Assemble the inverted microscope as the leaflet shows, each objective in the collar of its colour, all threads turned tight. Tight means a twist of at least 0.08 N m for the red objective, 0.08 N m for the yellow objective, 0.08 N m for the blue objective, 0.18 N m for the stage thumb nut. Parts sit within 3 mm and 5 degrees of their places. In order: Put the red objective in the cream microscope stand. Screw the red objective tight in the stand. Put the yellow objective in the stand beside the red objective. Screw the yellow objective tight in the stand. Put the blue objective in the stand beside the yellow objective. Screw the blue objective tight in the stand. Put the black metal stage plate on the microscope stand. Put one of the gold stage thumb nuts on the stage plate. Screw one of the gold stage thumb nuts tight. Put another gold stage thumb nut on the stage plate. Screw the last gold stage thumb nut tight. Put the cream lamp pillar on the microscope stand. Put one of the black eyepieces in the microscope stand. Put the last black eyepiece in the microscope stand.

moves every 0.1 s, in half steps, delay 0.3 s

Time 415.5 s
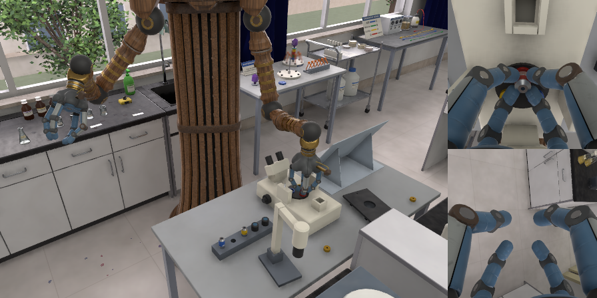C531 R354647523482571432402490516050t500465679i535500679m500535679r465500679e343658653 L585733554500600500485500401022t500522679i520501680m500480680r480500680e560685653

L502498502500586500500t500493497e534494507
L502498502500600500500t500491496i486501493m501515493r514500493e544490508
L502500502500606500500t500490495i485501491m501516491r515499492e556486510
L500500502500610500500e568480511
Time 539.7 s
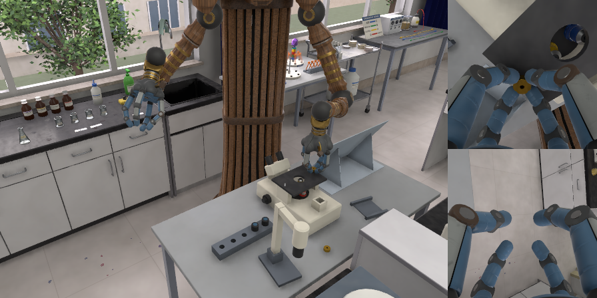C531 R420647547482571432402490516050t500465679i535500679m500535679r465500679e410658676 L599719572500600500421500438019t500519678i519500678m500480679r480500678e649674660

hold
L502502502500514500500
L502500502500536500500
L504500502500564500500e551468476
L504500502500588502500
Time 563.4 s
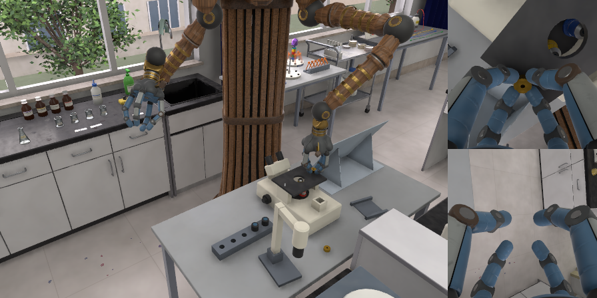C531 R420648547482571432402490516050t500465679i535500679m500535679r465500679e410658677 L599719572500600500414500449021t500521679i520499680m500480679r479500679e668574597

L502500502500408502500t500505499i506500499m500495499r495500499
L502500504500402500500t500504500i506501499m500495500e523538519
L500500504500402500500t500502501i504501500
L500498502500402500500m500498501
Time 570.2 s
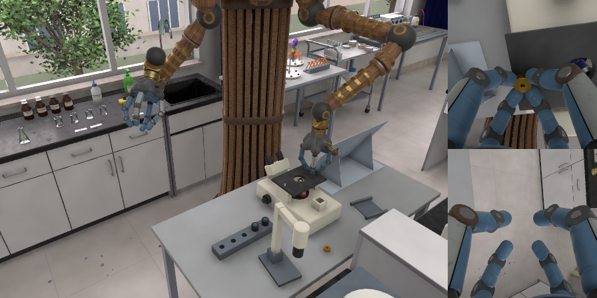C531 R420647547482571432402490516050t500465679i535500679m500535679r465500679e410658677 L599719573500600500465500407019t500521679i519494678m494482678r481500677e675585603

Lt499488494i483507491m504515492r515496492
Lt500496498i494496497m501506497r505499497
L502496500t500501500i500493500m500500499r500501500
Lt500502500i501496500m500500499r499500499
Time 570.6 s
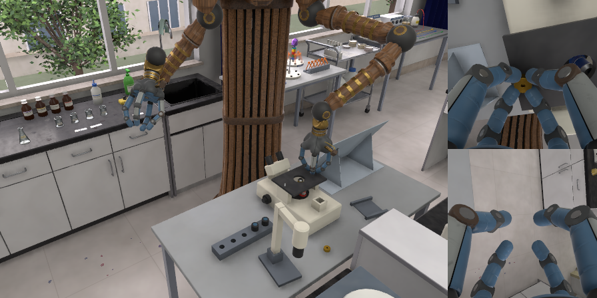C531 R420647547482571432402490516050t500465679i535500679m500535679r465500679e410658676 L599719573500600501464501407019t500520679i519503678m501482679r480500678e676585603

Lt500503500i502496500m501500499r499500499
Lt500503500i502497499m501500499r499500499
Lt500506500i506498500m501494499r495500500
Lt500504500i506501500m500493499r494500500
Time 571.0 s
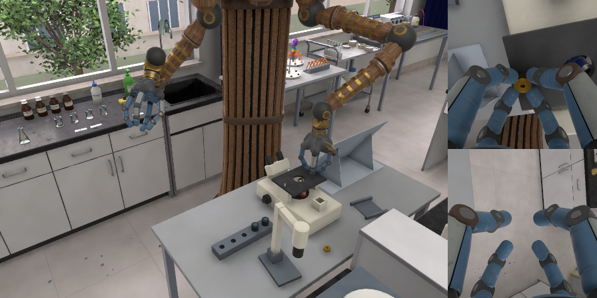C531 R420647547482571432402490516050t500465679i535500679m500535679r465500679e410658676 L599719572500600500463500407023t500522679i521498679m500479679r478500678e676585603

Li505503501m500494501r495500501
Lr499500501
Li501502500m500499501r500500501
L500498504
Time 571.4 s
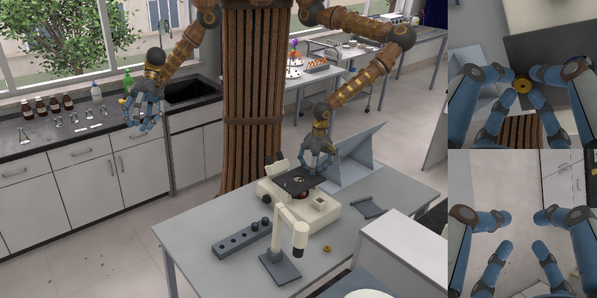C531 R420647547482571432402490516050t500465679i535500679m500535679r465500679e410658676 L599719572500600500464500407035t500528679i527497679m500473678r472500678e676585603

L500496504
L502494502
L502490502
L502468502i500501500
L502446502t500503500i503501500m500498500r498500500e506462502
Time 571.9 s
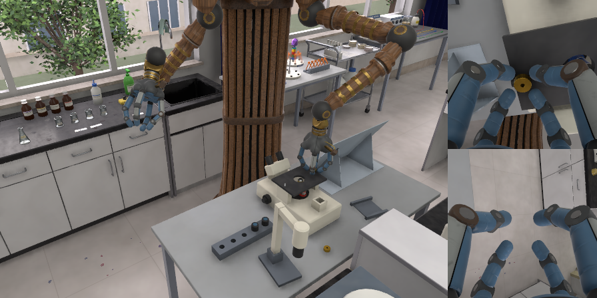C531 R420647547482571432402490516050t500465679i535500679m500535679r465500679e410658676 L599719572500600500464500407036t500528679i527499679m500472679r472500679e676585603

L502442502e506456502
L500450502t500502500r498500500e506462502
L502470502e504476502
hold
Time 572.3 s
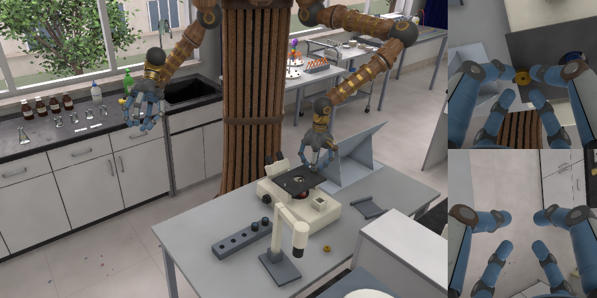C531 R420647547482571432402490516050t500465679i535500679m500535679r465500679e410658676 L599710572500600500464500407038t500529679i529500679m500471679r471500679e677577604

hold
L500500502
B500500499
B505494490
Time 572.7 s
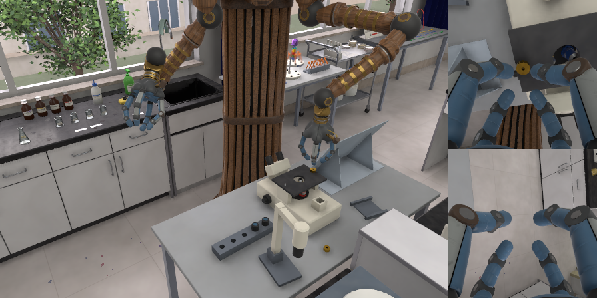C531 R420647547482571432402490516050t500465679i535500679m500535679r465500679e410658677 L599705572500600500464500407041t500530679i530500679m500470679r470500679e678574604

B512484473
L494500498500500500500 B519473456
B524466445
B526464441
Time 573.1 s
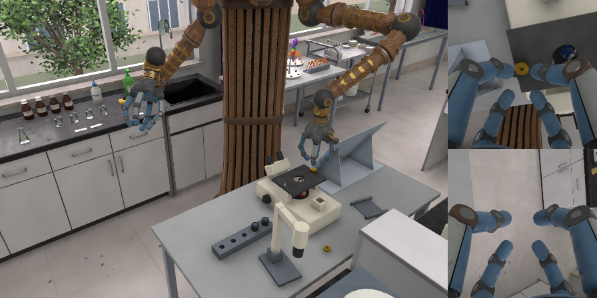C531 R418647548480570432402489517050t500465679i535500679m500535679r465500679e409658677 L597705571500600500463500407041t500530679i530500679m500470679r470500679e676574602

B524466444
L508496508 B519473455
B512483471
hold
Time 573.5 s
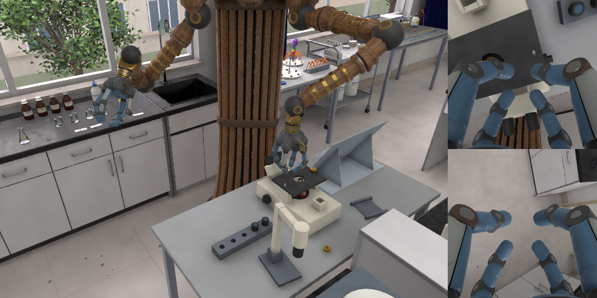C531 R381648558470571436406490532050t500465679i535500679m500535679r465500679e392658689 L561706554500600500449500414041t500530679i530500679m500470679r470500679e644575573

hold
hold
hold
hold
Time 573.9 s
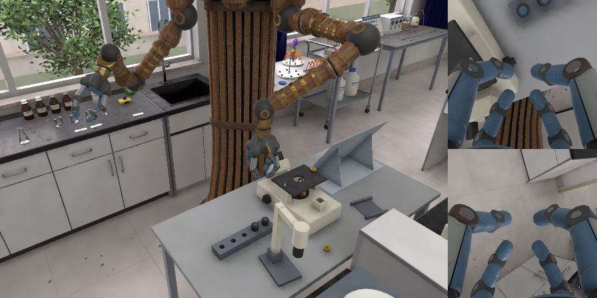C531 R359648569465571438409490540050t500465679i535500679m500535679r465500679e383659697 L538705548501600500441501419041t500530679i530500679m500470679r470500679e624574559

hold
hold
hold
hold
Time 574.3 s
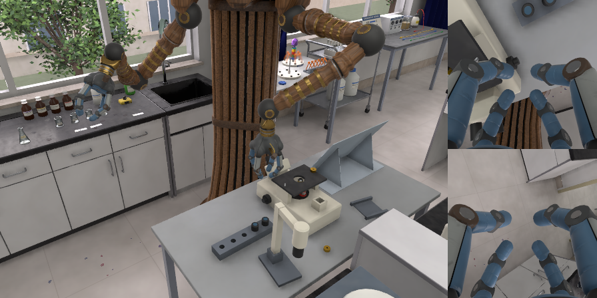C531 R362647569465571439409490540050t500465679i535500679m500535679r465500679e384658697 L541706548500600500441500419041t500530679i530500679m500470679r470500679e625574559

hold
L523500483492470504500
L543502466484436507500
L560504456480416511500
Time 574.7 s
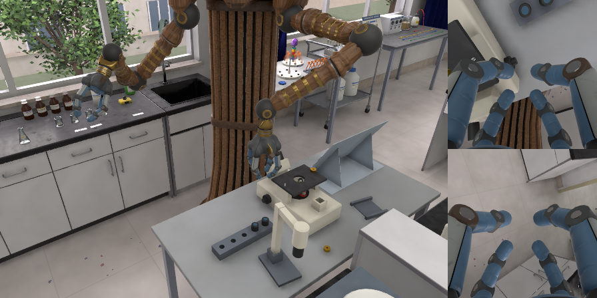C531 R360647569465571439409490540050t500465679i535500679m500535679r465500679e384658697 L540705548500600500441500419041t500530679i530500679m500470679r470500679e624574559

L566504451479408515500
L570506447483402519500
L570508443485400521500
L570512441489400524500
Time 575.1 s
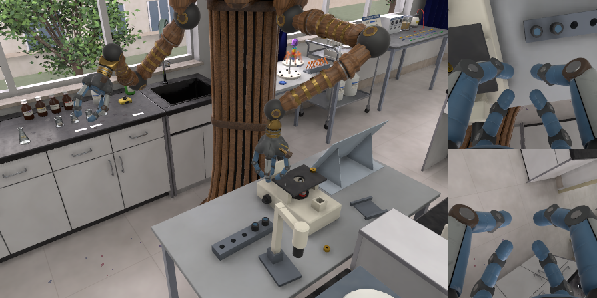C531 R360648569465571439409490540050t500465679i535500679m500535679r465500679e384658697 L547706541497599490478490403041t500530679i530500679m500470679r470500679e635578565

L570514441493398526500
L571518439497398528500e541580568
L570526441501400528500
L569540439507400524500
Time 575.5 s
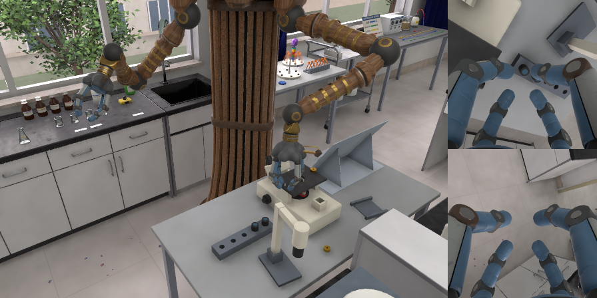C531 R361647569465571439409490540050t500465679i535500679m500535679r465500679e384658697 L562708528495597477552483416041t500530679i530500679m500470679r470500679e653593580

L569552439513400523500
L566558441519400519500e468572505
L566562443521402513500e455560486
L558570444522410509500e441554470
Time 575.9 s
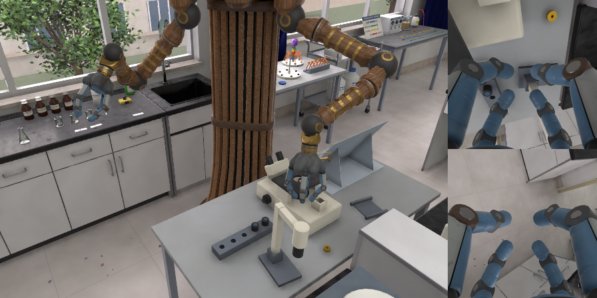C531 R361647569465571439409490540050t500465679i535500679m500535679r465500679e383658697 L578714514494597475597500477041t500530679i530500679m500470679r470500679e659611593

L552578450522420505500e430548461
L544586460518434501500e422544457
L535592469514446497500e418540457
L523582481508466496500e427534465
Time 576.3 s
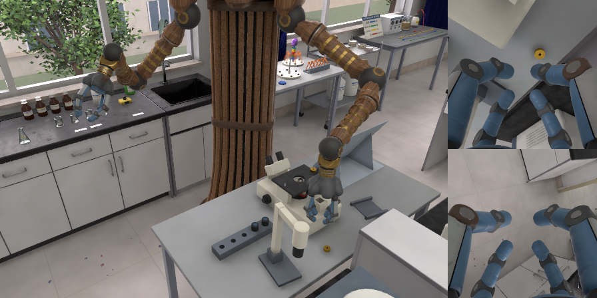C531 R361647569465571439409490540050t500465679i535500679m500535679r465500679e383658697 L592728501497599488587509549041t500530679i530500679m500470679r470500679e650625592

L508564492502484496500
R500498504 L502538500
hold
L498500500
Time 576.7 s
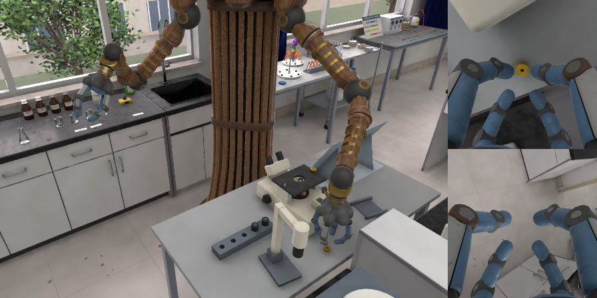C531 R361647569465571439409490540050t500465679i535500679m500535679r465500679e384658697 L600748495499600501560500580041t500530679i530500679m500470679r470500679e634634584

hold
hold
L496506502
L494520502
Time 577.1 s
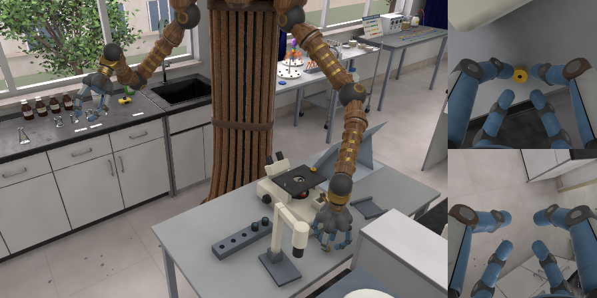C531 R361647569465571439409490540050t500465679i535500679m500535679r465500679e384658697 L601753494500600500558500582041t500530679i530500679m500470679r470500679e630636583

L494528502
L498528502498500500500t500499500i499500500m500502500r502500500
L500520502t500495500i495500500m500506500r505500500
L500510502t500495500r505500500
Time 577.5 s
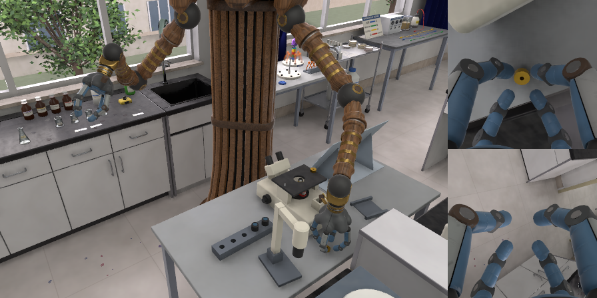C531 R361647569465571439409490540050t500465679i535500679m500535679r465500679e384658697 L600756494500600500558500581041t500530679i530500679m500470679r470500679e627638583

Lt500495500i495500500m500506500r506500500
Lt500495500i495500500m500506500r506500500
Lt500495500i495500500m500506500r506500500
Lt500494500i495500500m500506500r506500500
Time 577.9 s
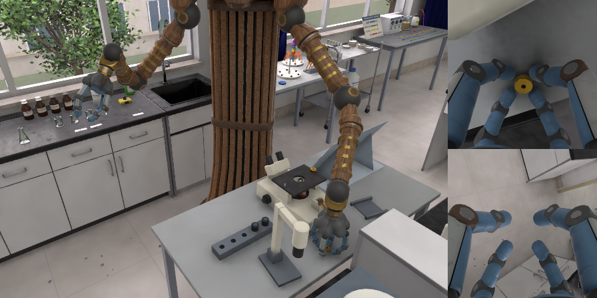C531 R361647569465571439409490540050t500465679i535500679m500535679r465500679e384658697 L599760494500600500558500581033t500526679i527500679m500474679r474500679e625639583

Lt500500499i495500499m500501499r504500499
L502480504t500496498i495500498m499507497r506500497
L500454504t500491495i488500493m499514492r513500492e526480499
L496428512496486502500t500486493i482499489m499520489r519500489e551474514
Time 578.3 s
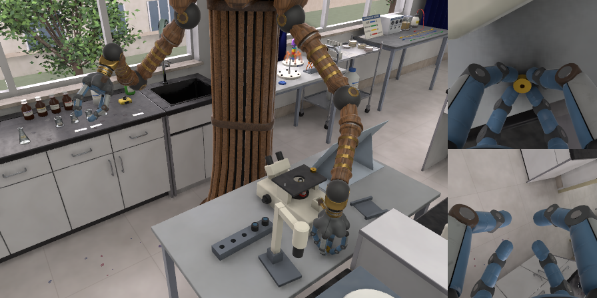C531 R361647569465571439409490540050t500465679i535500679m500535679r465500679e384658697 L599760494500600499558500581023t500522680i522500679m501479680r479500680e626639583

L489412524492468504500t500486493i481499489m499520489r520501489e567478533
L483404535490454504500r519501489
L476400543488442506500
L472408549488432510500
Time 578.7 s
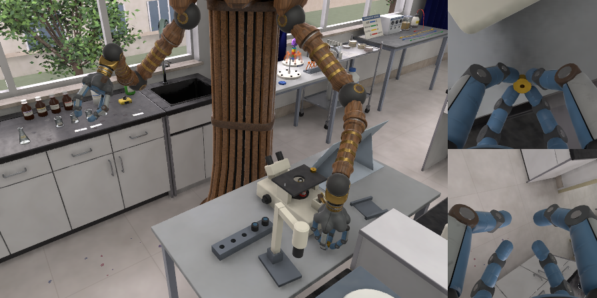C531 R361648569465571439409490540050t500465679i535500679m500535679r465500679e384658697 L599751495500600498555502584020t500520679i520501678m501481679r481499679e633636585

L468424553487426514500t500487493e533528567
L466436555487422516500e519540569
L464438559491418518500e503552568
L462440560493414520500e487562568
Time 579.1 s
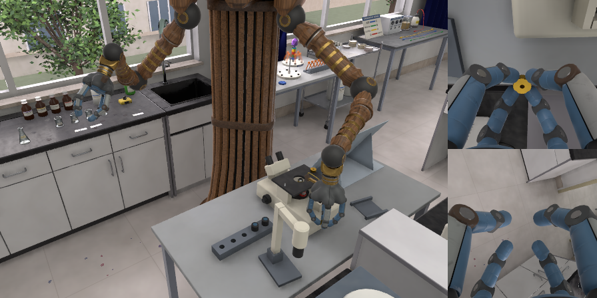C531 R361647569465571439409490540050t500465679i535500679m500535679r465500679e384658697 L594731503499599488515512598019t500520679i520501678m501481679r481499679e648636599

L459446564497408520500e469570563
L457452566501404522500e452576556
L455460568507402522500e434578547
L455466568511400520500e418578539
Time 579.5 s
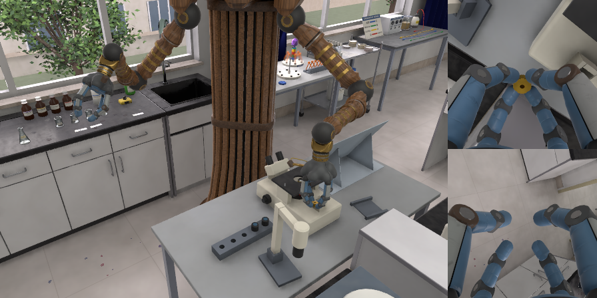C531 R361647569465571439409490540050t500465679i535500679m500535679r465500679e384658697 L586717515497598478454518587019t500520679i520501678m501481679r481499679e650646615

L455476568517398517500e407572526
L457486566521400513500e399566516
L462494560522412509500e406552510
L468500551520428503500i482498490r519502489e424536503
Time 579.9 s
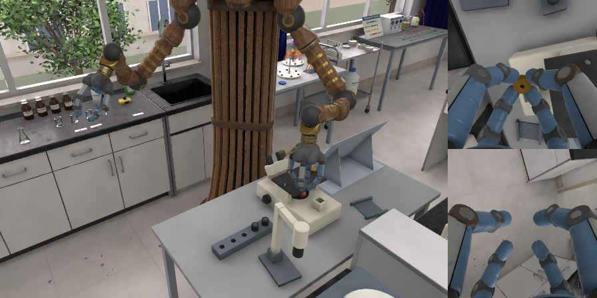C531 R361647569465571439409490540050t500465679i535500679m500535679r465500679e383658697 L576707531496598480403501524019t500520679i520501678m501481679r481499679e632667629

L474502543516438501500e470510489
L476510537514446501500e511490480
L485526527512458500500e504496492
L491534520510472500500e484508505
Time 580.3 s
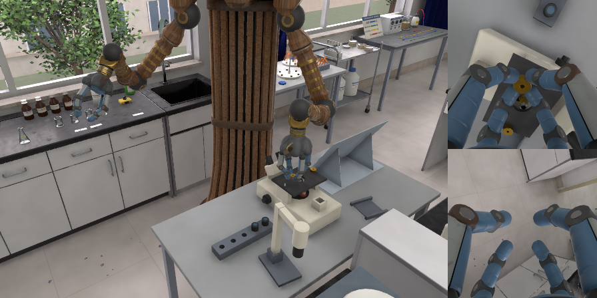C531 R360647569465571439409490540050t500465679i535500679m500535679r465500679e384658697 L569705542498600491405496469019t500520679i520501678m501481679r481499679e618675632

L496520512
hold
L500500502500500500500
hold
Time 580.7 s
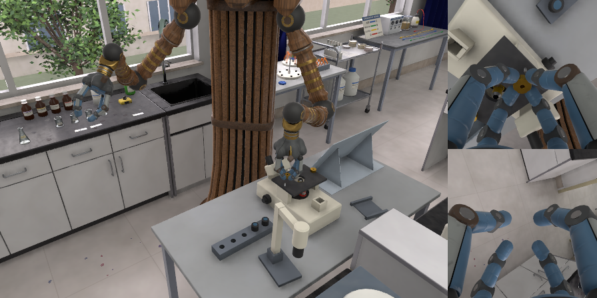C531 R361647569465571439409490540050t500465679i535500679m500535679r465500679e384658697 L565710548500600500420499440019t500520679i520500678m501481679r481500679e617675632

L502502502
L502510502500498500500
L500520502
L498522502498498500500
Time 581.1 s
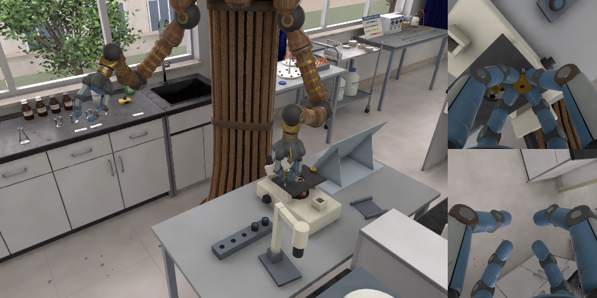C531 R360647569465571439409490540050t500465679i535500679m500535679r465500679e384658697 L564711549500600500421500439019t500520679i520500678m501481679r481500679e617676632

L498518502498498500500
L500510502500498500500
hold
hold
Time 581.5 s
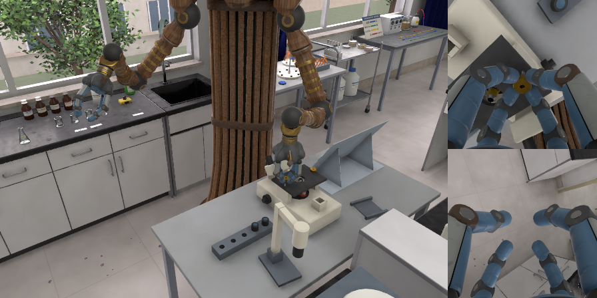C531 R360647569465571439409490540050t500465679i535500679m500535679r465500679e384658697 L564714549500600500422500437019t500520679i520500678m501481679r481500679e615677634

L502498502500498500500i482498490r519503489
L502500502498496500500
L502504502498496500500
L502506502
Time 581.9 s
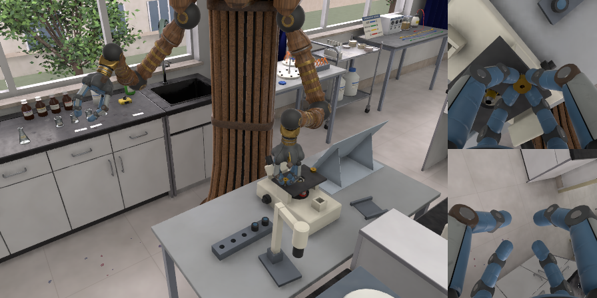C531 R360647569465571439409490540050t500465679i535500679m500535679r465500679e384658697 L563716549500600500423500437019t500520679i520500678m501481679r481500679e615677634

L502508502
L502510502
L502510502e504498498
L502508502
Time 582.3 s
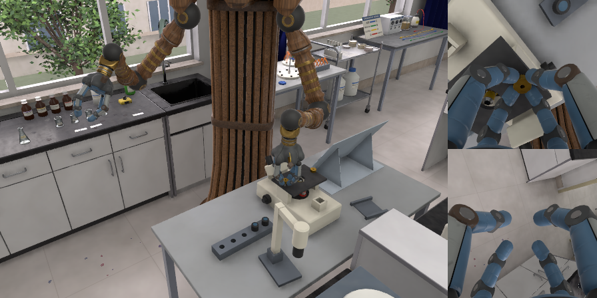C531 R360647569465571439409490540050t500465679i535500679m500535679r465500679e384658697 L564717549500600499424500435019t500520679i520500678m500481679r481500679e614677635

hold
hold
L502500502500522500500
L502500502500548500500e541478476
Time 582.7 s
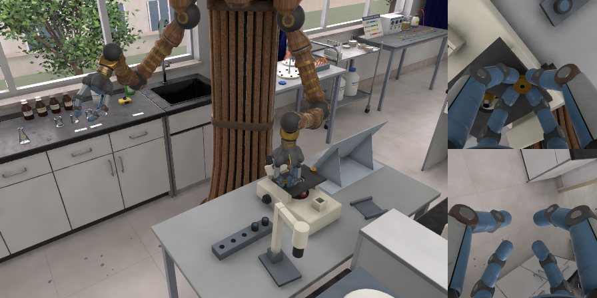C531 R360647569465571439409490540050t500465679i535500679m500535679r465500679e384658697 L564719549500600499424500435019t500520679i520500678m500481679r481500679e614677635

L502500500500574500500
L502498500500592500500e574450455
L502498500500602500500
L502498500502604502500e570438449
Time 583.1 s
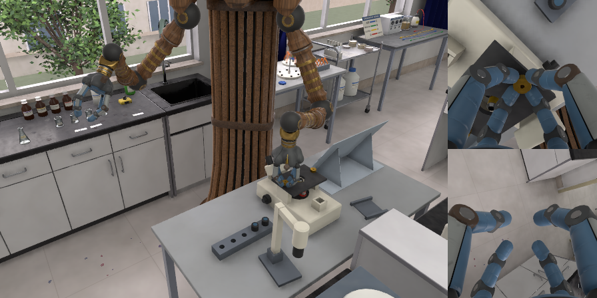C531 R360648569465571439409490540050t500465679i535500679m500535679r465500679e384658697 L564719549500600499414500449019t500520679i520500678m500481679r481500679e619675633

L502498500502604502500
L502498500500604502500e558432448
L502498500500604502500
L502498500500604502500
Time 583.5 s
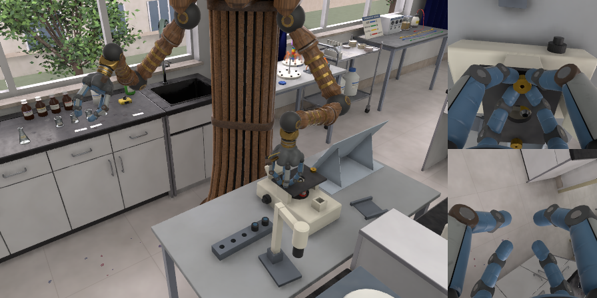C531 R361647569465571439409490540050t500465679i535500679m500535679r465500679e384658697 L564719549501600500405501530019t500520679i520500678m500481679r481500679e638660621

L500498502500602500500e538428447
L500498502500602500500
L500498502502604502500i483500490m501519489r519501489
L502496502502604502500
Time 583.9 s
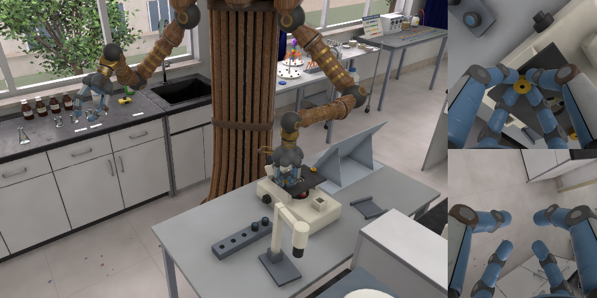C531 R360647569465571439409490540050t500465679i535500679m500535679r465500679e384658697 L564719548500600499446501584019t500520679i520500678m500481679r481500679e646649613

L502496502500604500500e516428449
L500498502500602500500
L500498502500602500500
L502496502500604500500e500432454
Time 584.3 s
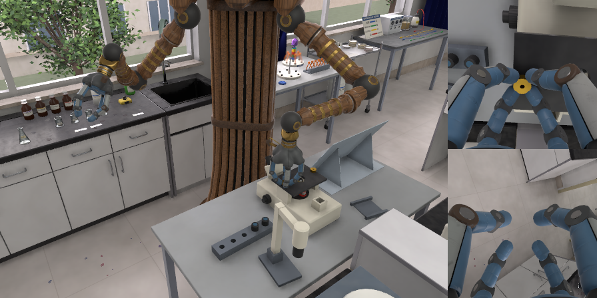C531 R361647569465571439409490540050t500465679i535500679m500535679r465500679e384658697 L564719548500600500531500595019t500520679i520500678m500481679r481500679e653629599

L502496502500604500500
L502498502502602500500
L502496502502602500500e488436455
L502496502500604500500
